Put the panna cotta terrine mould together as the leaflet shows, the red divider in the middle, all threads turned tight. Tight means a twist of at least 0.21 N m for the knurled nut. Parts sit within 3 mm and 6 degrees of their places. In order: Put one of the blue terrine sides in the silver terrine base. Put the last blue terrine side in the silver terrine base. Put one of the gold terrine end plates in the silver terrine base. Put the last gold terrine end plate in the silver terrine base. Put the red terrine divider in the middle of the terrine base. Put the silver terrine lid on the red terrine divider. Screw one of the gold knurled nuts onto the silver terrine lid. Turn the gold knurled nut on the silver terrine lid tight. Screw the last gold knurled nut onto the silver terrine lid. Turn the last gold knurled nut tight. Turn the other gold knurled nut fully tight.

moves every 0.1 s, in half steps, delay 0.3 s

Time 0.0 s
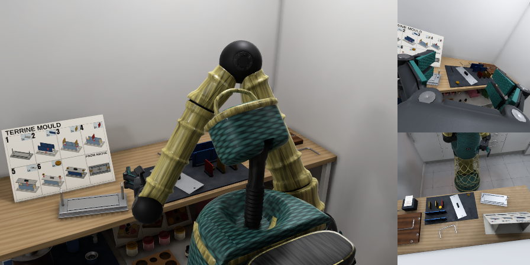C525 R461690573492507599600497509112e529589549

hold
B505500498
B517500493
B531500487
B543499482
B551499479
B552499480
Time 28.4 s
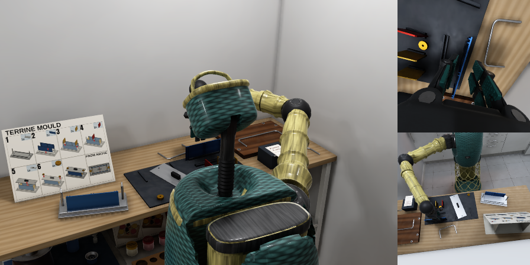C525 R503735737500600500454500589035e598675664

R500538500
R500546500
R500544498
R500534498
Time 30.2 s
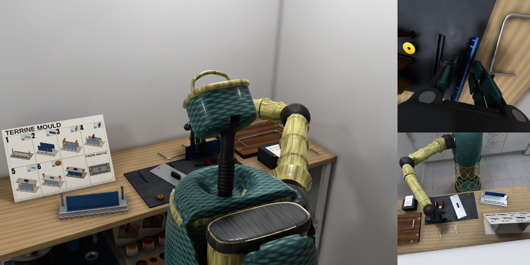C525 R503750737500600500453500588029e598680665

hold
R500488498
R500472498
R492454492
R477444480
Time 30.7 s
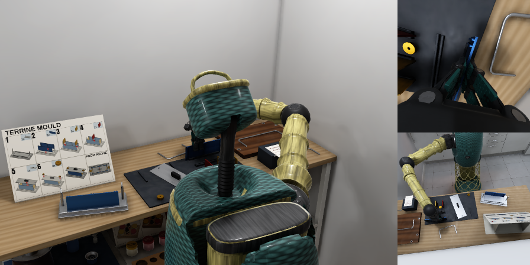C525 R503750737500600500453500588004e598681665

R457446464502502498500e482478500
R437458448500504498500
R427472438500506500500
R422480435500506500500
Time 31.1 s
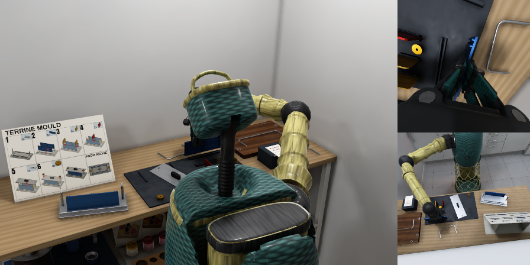C525 R501742736499600500453500588004e598677665

R424488433500506500500
R421494431
R422496433498504500500
R422498435500506500500
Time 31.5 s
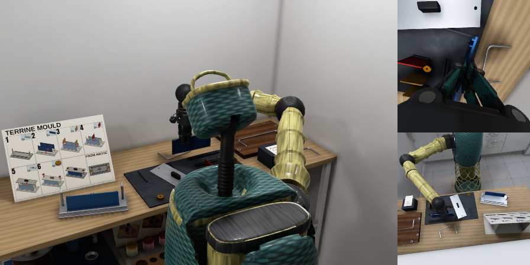C525 R486735723500600501456499590004e591672665

R422498435500506500500
R422498433500506500500e445496502
R424498433500506500500
R424500433500506500500
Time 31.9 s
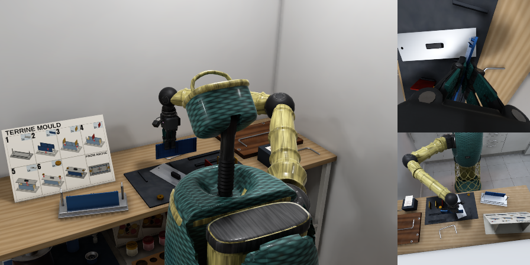C525 R468735708500600500460500592004e580669666

R422498433
R422498433500504500500
R422498433500506500500
R422498435500506502500
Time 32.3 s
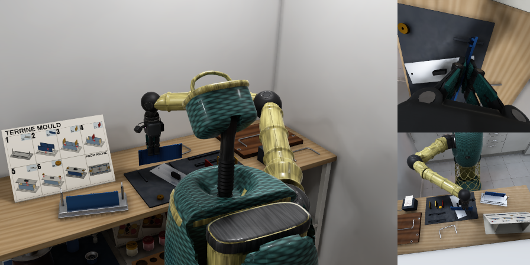C525 R451735694500600500465500594004e567667666

R424498435500506502500
R424498433498506500500
R424498433500504500500
R422498435500504500500
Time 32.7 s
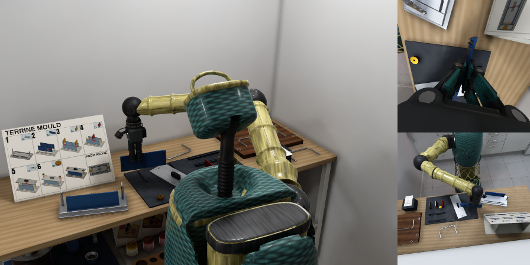C525 R433735679500600501468499595004e552665664

R422500435500506500500
R424502433500506500500e425504478
R424504433500504500500
R424508435500504502500
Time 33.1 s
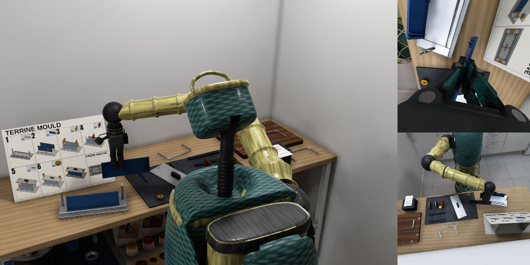C525 R416735665500600500472500596004e535664660

R432514441500506502500
R444518451
R462520466500502500500
R477522480500502500500
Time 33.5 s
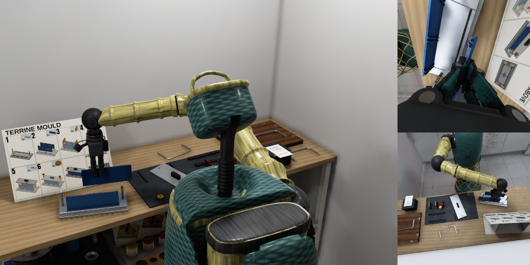C525 R399736650500600500476500597004e518665655

R488518490
R495512495
R500506498
R502502500
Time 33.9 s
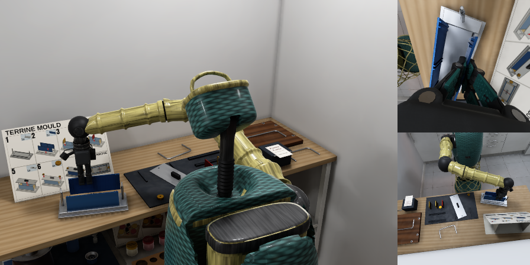C525 R390741642500600500479500598004e508667651

R502500500
hold
hold
hold
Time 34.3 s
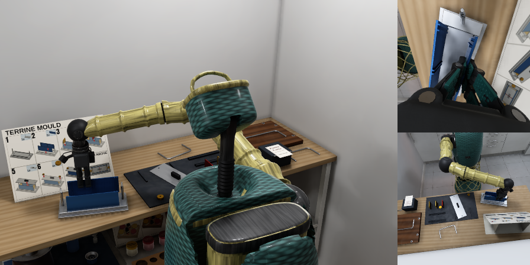C525 R389743641500600500479500598004e508668651

hold
R500500500
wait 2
R502498500
hold
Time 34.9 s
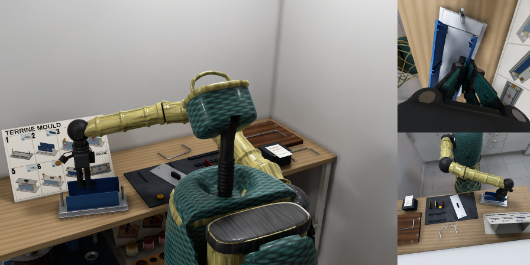C525 R389743641500600500479500598004e508668651

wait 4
R498500500
R497502503
R495502503
R495502503
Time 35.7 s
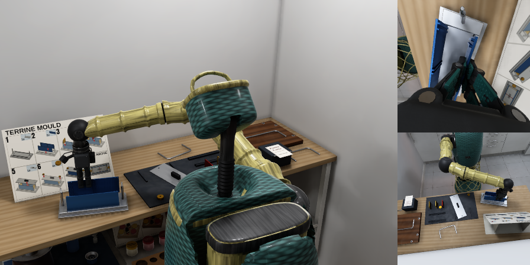C525 R389743642500600500479500598004e508668651

R492502502
R493502504
R495504503
R498508500
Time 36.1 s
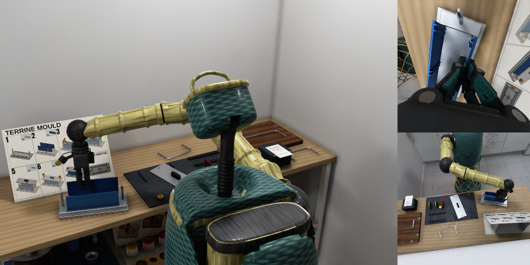C525 R388744642500600500479500598004e507669650

R500508498
R502508498
R502510500
R500510500
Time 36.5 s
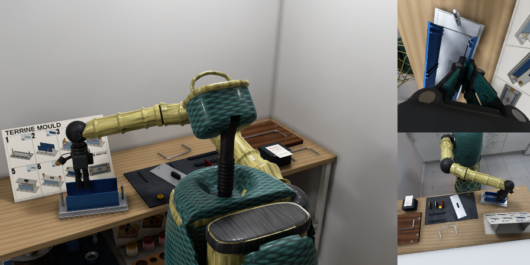C525 R387746643500600500479500598004e506670650

R500508500
R500510500
R502512500
R502514500
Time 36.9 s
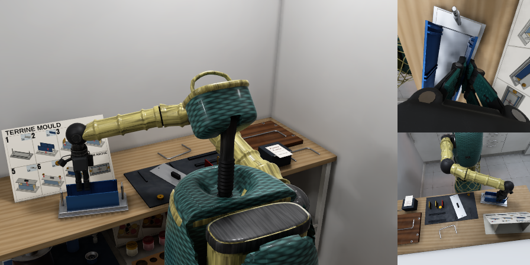C525 R387747643501600500479500598004e505671650

R502512502
R500498500500500500500
R502498500
hold
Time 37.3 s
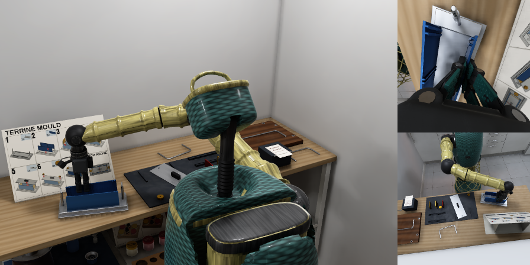C525 R387749643500600500479500598004e505672650

hold
hold
hold
R502500502498500500510
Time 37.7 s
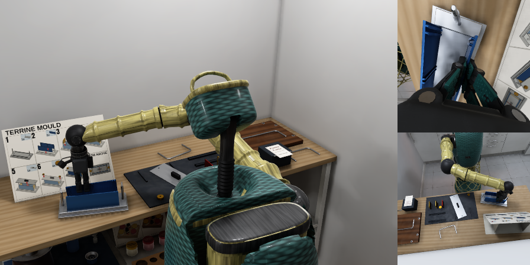C525 R387749643500600500479500598004e505672650

hold
hold
hold
R500498498
R502484500
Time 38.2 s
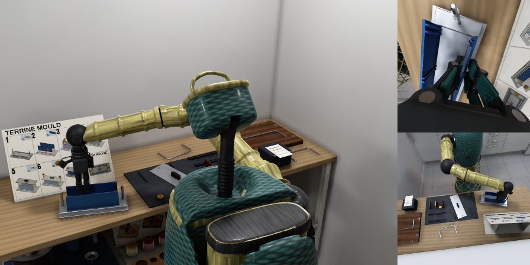C525 R387749643500600500479500598016e505672650

R502466502
R509450504500498500500
R519442510500494500500
R546450525500482500500
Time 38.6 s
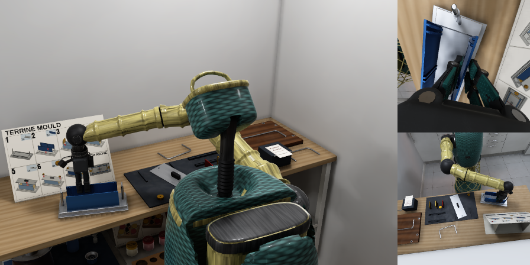C525 R387748643500600500479500598016e506671650

R574468539500472500500
R588482546500468500500
R590490548500466500500
R588494546500466498500
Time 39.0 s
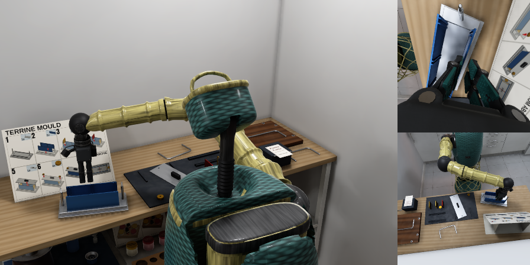C525 R392737645500600500472500596016e512666652

R588498546500466498500
R590500548500466498500
R590500548500466498500
R590500548500466498500
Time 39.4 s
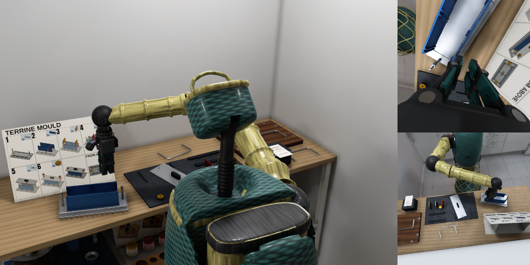C525 R412734656499600500449500586016e532665660

R588500546500466498500
R588500546500466500500
R588500546500466500500e588520509
R590500546500466498500
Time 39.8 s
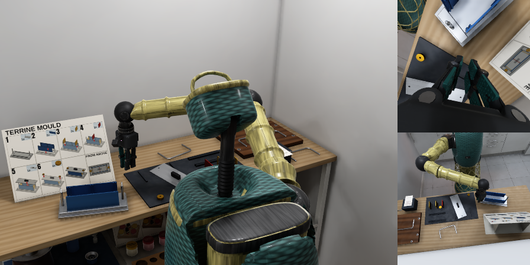C525 R432734666500600500428500569016e552666665

R590500548500466498500
R589498548500466498500
R588498546500466498500
R588500546500466498500
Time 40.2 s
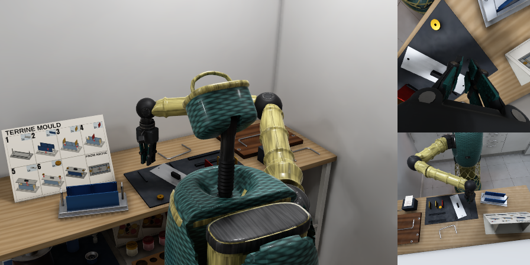C525 R452734677499600500412500548016e572670666

R588500546502466500500
R588500546502466500500e575522489
R588498546500466498500
R588500546500466498500
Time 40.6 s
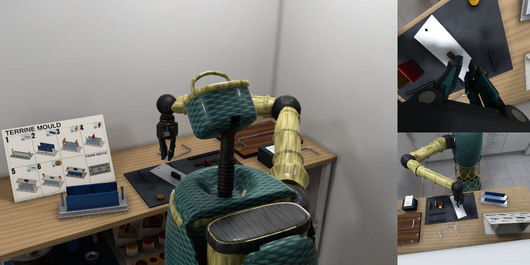C525 R472734687500600499403500523016e590672665

R588500546500466500500
R588500546500466500500
R589500548502468498500
R589502548502468498500
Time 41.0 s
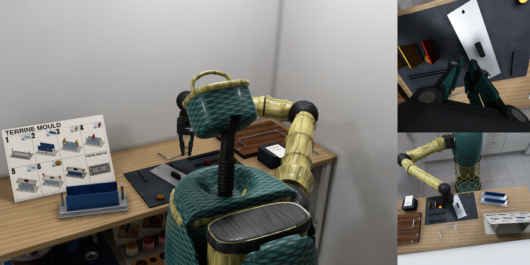C525 R492734698500600500400500497016e607676662

R586502544500466500500e553522480
R574504537500470500500
R560508530502478498500
R539512520502486498500
